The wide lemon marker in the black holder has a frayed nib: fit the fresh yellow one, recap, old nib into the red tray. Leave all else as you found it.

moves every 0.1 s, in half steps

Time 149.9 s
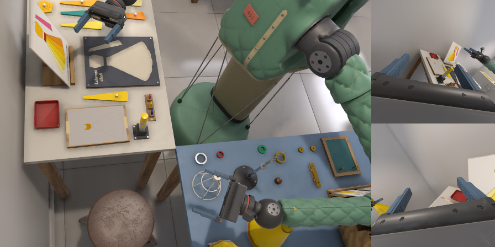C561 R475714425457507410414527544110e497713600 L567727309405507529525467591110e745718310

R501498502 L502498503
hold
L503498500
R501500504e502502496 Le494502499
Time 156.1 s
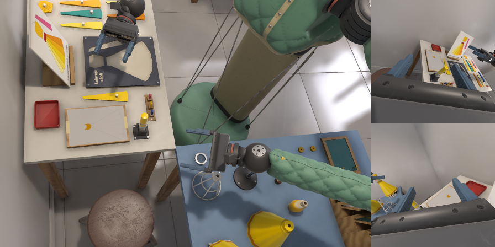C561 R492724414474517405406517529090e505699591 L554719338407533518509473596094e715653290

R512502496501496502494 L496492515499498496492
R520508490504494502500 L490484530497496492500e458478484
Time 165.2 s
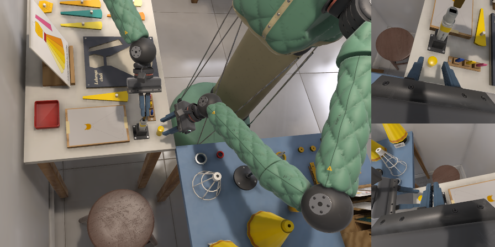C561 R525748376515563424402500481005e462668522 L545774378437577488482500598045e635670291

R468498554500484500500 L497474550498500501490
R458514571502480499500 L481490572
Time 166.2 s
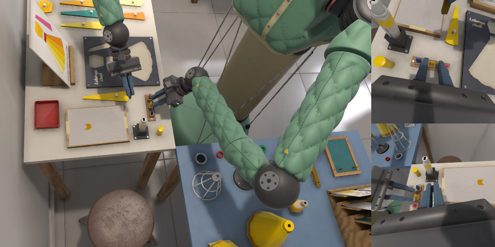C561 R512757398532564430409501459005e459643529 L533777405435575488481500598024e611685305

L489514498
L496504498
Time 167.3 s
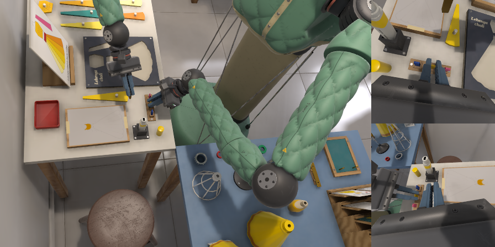C561 R512757398532564430409501459005e459643529 L531780404435575488482500598011e610685306

L503486500
L503474500
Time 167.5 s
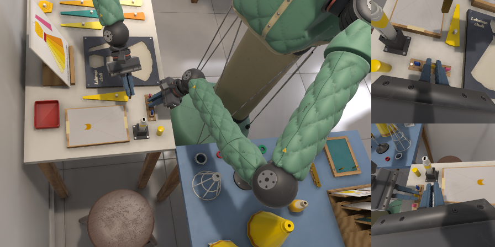C561 R512757398532564430409501459005e459643529 L531779404435575488482500598011e610685306

L502464499
L502454499
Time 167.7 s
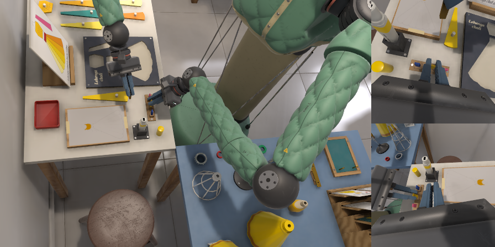C561 R512757398532564430409501459005e459643529 L531777404435576488482500598011e610683305

L503438498
L501424492e496444481
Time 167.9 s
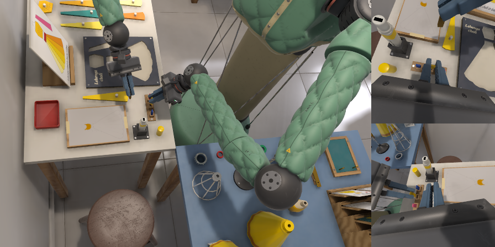C561 R512757398532564430409501459005e459643529 L531771404435575488482500598011e610679303

L493420470
L487422450
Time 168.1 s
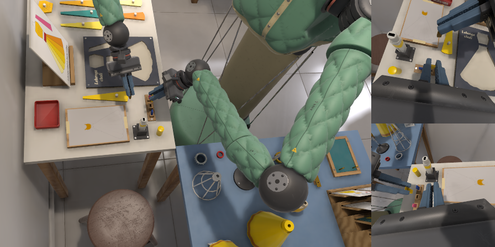C561 R512756398532564430409501459005e459643529 L530763403435575488482500598011e610672301

L486430435
L484436429
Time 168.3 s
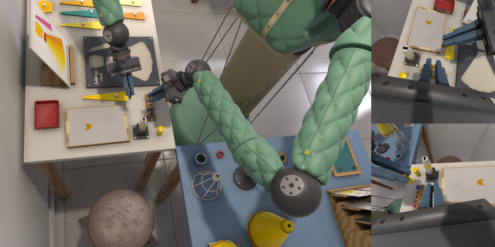C561 R512757398532564430409501459005e459643529 L528753394435575488482500598011e614664296

L486454431
L485474436500498500500
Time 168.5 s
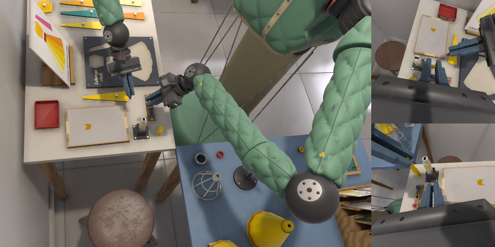C561 R512756398532564430409501459005e459643529 L526748387435575488482500598011e619657293

L486492445
L490502453
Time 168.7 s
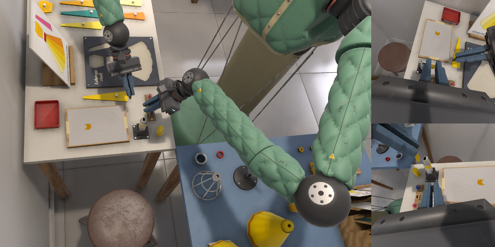C561 R512756398532564430409501459005e459643529 L524747380436576488481500598011e623654291

R503498500 L494510469
L499512486
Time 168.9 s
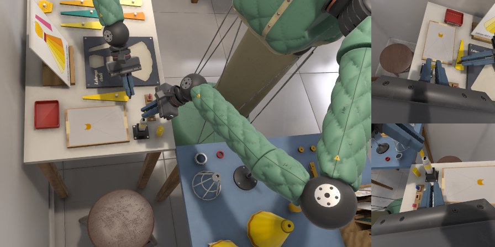C561 R512757399532564430409501459005e459643529 L523748377436576488482500598011e625654290

L503508498
hold
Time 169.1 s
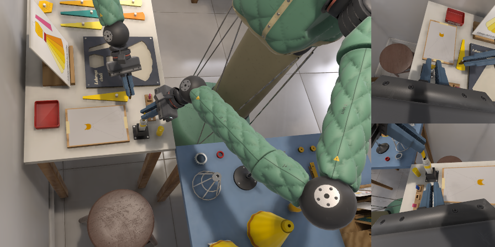C561 R512757398532564430409501459005e459643529 L523750376436576488481500598011e625655290

hold
hold
L503500500
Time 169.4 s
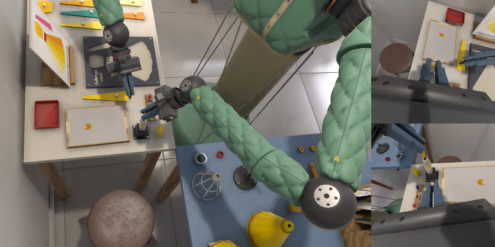C561 R512757399532564430409501459005e459643529 L523750376436576488481500598011e625655290

L503504500
L503506500
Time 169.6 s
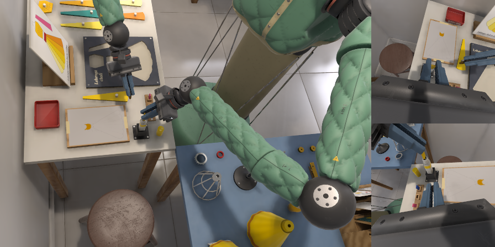C561 R512757398532564430409501459005e459643529 L523751376436576488481500598011e625655290

L503508500
L503508500
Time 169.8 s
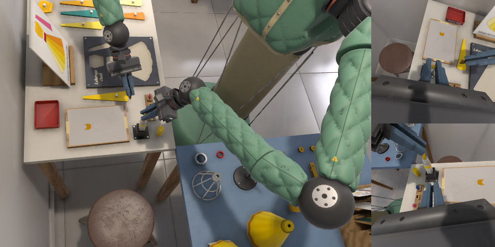C561 R512757398532564430409501459005e459643529 L523752376436576488481500598011e625656291

L503508500
L503508500
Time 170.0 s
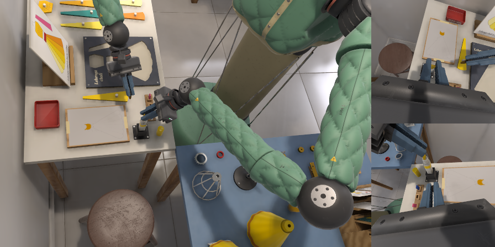C561 R512757398532564430409501459005e459643529 L523753376436576488481500598011e625657291

L503510500
L504510499
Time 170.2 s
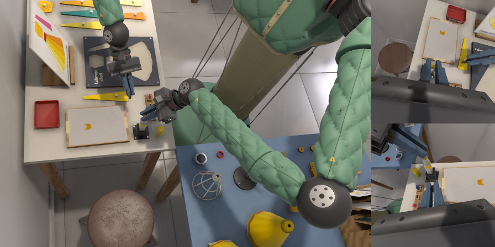C561 R512757398532564430409501459005e459643529 L523754376436576488481500598011e625658291

L504508499
L503506500
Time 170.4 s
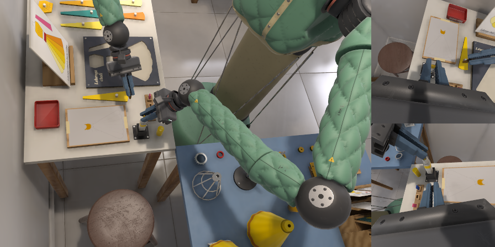C561 R512757398532564430409501459005e459643529 L523755376436576488481500598011e625659291

L503506500
L503506500
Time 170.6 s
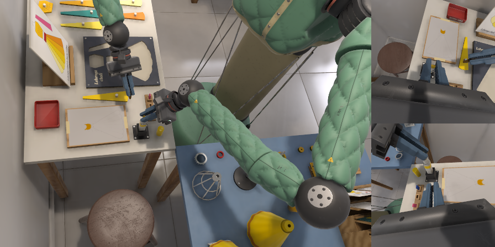C561 R512757398532564430409501459005e459643529 L523756376435575488481500598011e625659291

hold
L503498500
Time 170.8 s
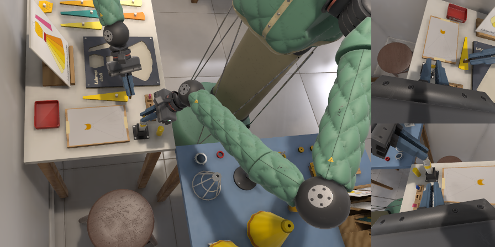C561 R512757399532564430409501459005e459643529 L523756376435575488481500598011e625659291

hold
hold
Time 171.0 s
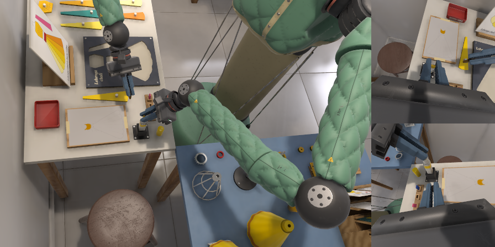C561 R512757398532564430409501459005e459643529 L523756376436576488481500598011e625659291

hold
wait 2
L503498500500500500515
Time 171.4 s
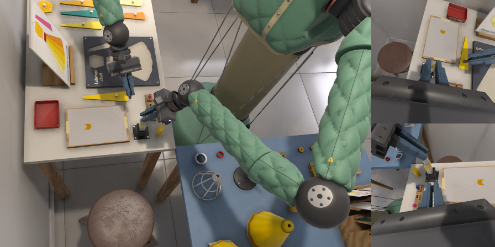C561 R512757398532564430409501459005e459643529 L523756376436576488481500598011e625659291

hold
hold
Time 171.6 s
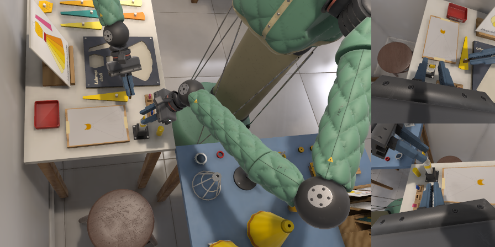C561 R512757398532564430409501459005e459643529 L523756376436576488481500598026e625659291

hold
L504496499500500500504
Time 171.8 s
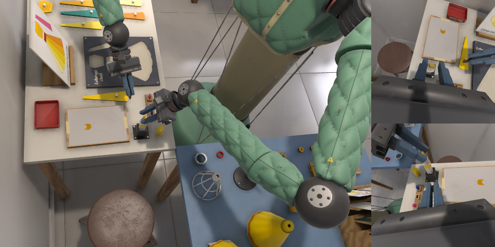C561 R512757398532564430409501459005e459643529 L523756376436576488481500598026e625659291

L517490502
L532486506500500500508
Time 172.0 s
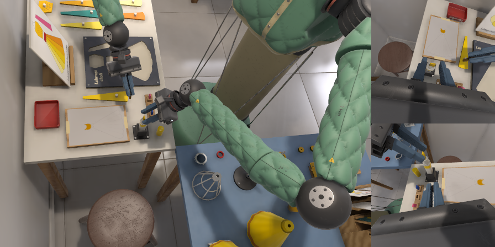C561 R512757398532564430409501459005e459643529 L525755377436576488481500598038e625659291

L550488507
L563496508500500500508
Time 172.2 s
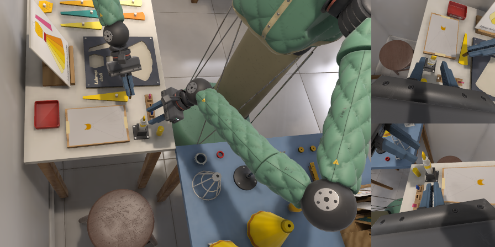C561 R512757398532564430409501459005e459643529 L531754378436576488481500598046e629659290

L570524503
L568552501502502499504
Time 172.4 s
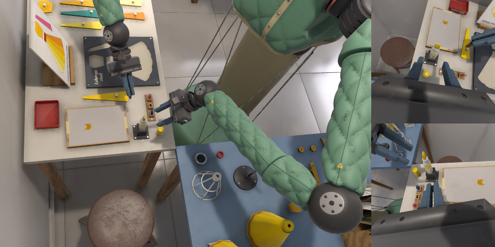C561 R512756399532564430409501459005e459643529 L539758378436576488482500598050e634661289

L552566499
L534568499
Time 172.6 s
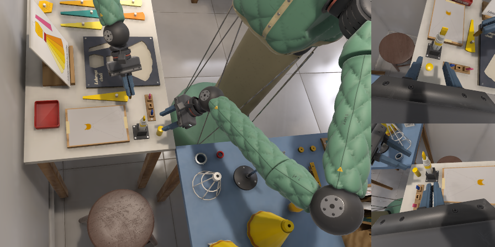C561 R512756398532564430409501459005e459643529 L543765378436576489482500598050e638666289

L516552498499500498500
L504532499
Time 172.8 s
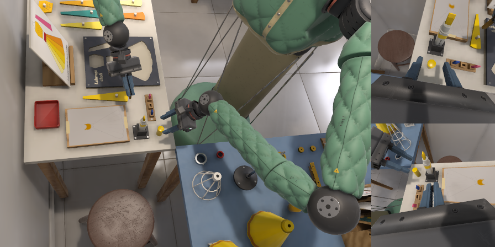C561 R512757398532564430409501459005e459643529 L544771377437577489482500598050e639670290

L501514502
hold
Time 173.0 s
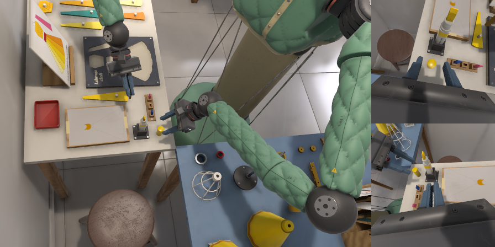C561 R512757398532564430409501459005e459643529 L544772378437577488482500598050e639672290

hold
L496510498500498500496
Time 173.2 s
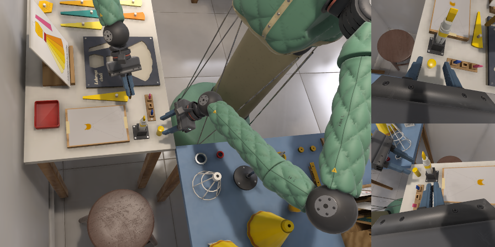C561 R512757399532564430409501459005e459643529 L544772378437577488482500598050e639672290

L489526496501498502490
L486540495e480516510
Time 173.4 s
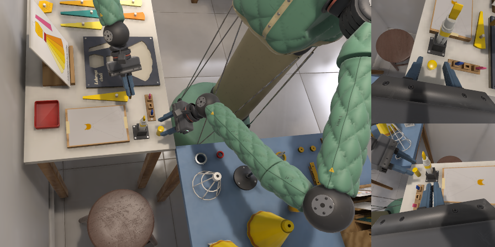C561 R512757399532564430409501459005e459643529 L543775377437576488481500598049e638674291

L488546497500500500488e480522513
L493538500e486522511
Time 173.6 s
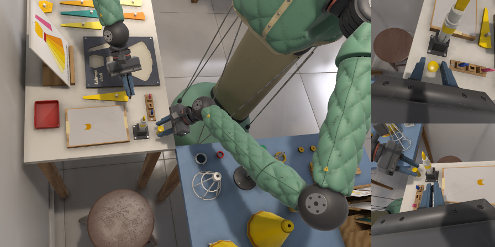C561 R512757398532564430409501459005e459643529 L541781377437577488481500598037e636676292

L500528500
L504514499
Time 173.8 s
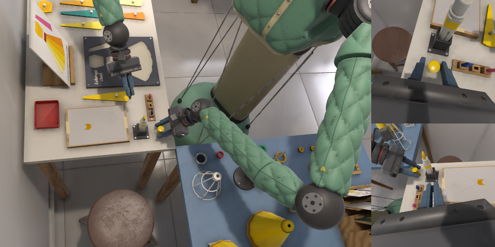C561 R512757398532564430409501459005e459643529 L541784377437577488481500598037e636678293

hold
L503498500
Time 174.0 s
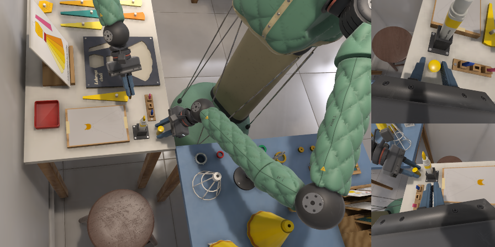C561 R512757398532564430409501459005e459643529 L541784377437577488481500598037e636678293

L503498500500500500463
hold
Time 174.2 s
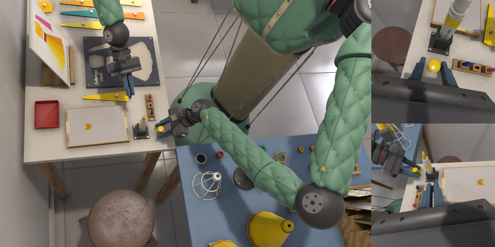C561 R512757398532564430409501459005e459643529 L541784377437577488481500598037e636678293

hold
hold
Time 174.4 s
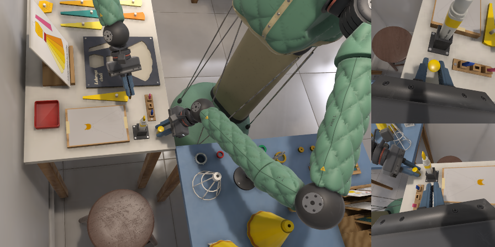C561 R512757398532564430409501459005e459643529 L541784377437577488481500598024e636678293

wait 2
L503496500
L500482500
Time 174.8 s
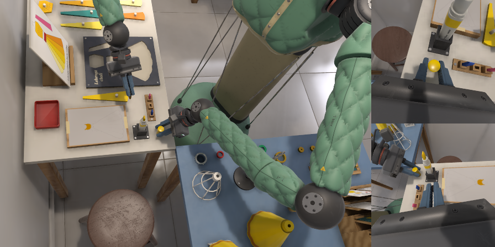C561 R512757398532564430409501459005e459643529 L541784377437577488481500598024e636678293

L500464500
L500438500
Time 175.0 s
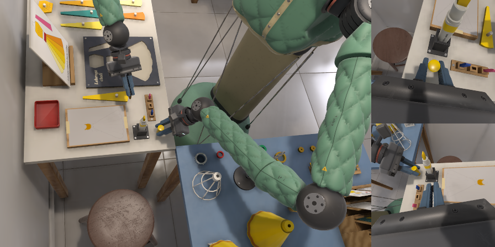C561 R512757398532564430409501459005e459643529 L541781377437577488481500598024e636676292

L499416498
L490400500
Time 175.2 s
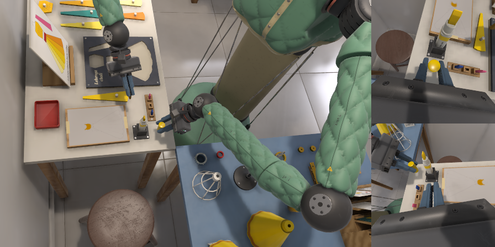C561 R512757398532564430409501459005e459643529 L540775377437577488481500598024e636671291

L480394500
L472398499e476426491
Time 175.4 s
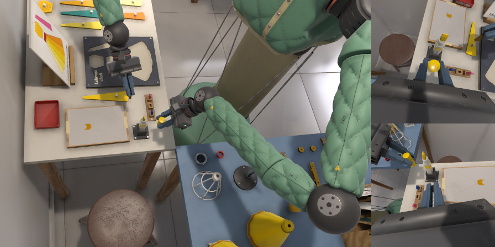C561 R512757398532564430409501459005e459643529 L539764377437577488481500598024e635664289

L467404500e471426494
L456428501
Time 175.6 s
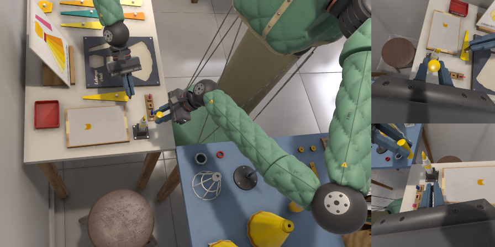C561 R512757398532564430409501459005e459643529 L535753376437577488481500598024e632656288

L449458498
L450484497
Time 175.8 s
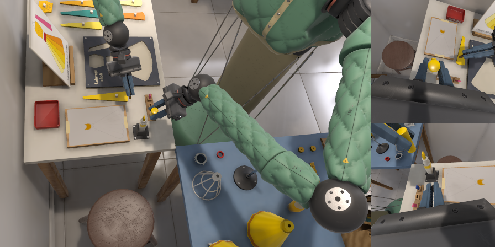C561 R512757399532564430409501459005e459643529 L529746376437577488481500598024e629652289

L459504498
L477518500
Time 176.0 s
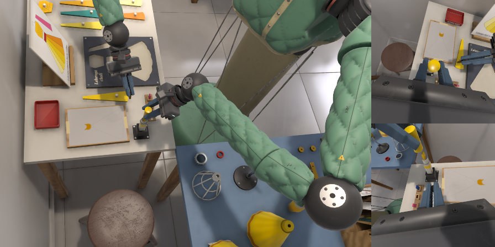C561 R512757398532564430409501459005e459643529 L525746376437577488481500598024e625652290

L494526499
L504526499
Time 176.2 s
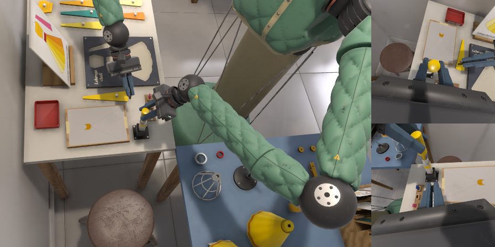C561 R512757398532564430409501459005e459643529 L522749376437577488481500598024e624654291

L504522499
L503512500
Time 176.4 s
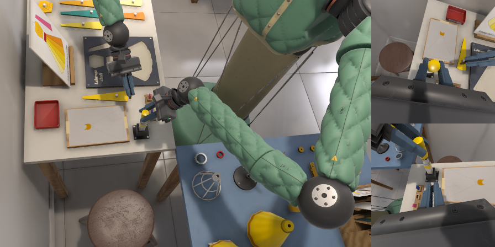C561 R512757398532564430409501459005e459643529 L523751376437577488481500598024e624656291

hold
hold
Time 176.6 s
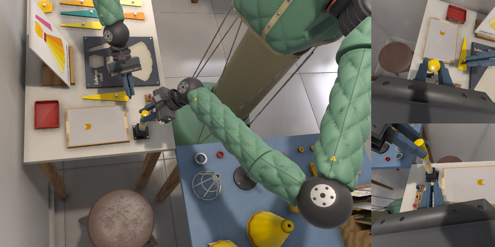C561 R512757399532564430409501459005e459643529 L523753376437577488481500598024e624656291

hold
hold
L504502499
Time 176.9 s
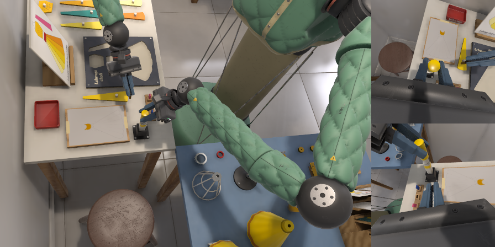C561 R512757399532564430409501459005e459643529 L523753376437577488481500598024e624656291

L504506499
L503508500
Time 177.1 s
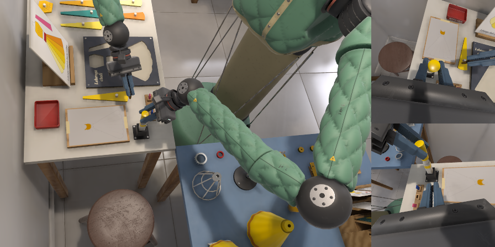C561 R512757398532564430409501459005e459643529 L523754376437577488481500598024e624657291

L503508500
L503508500
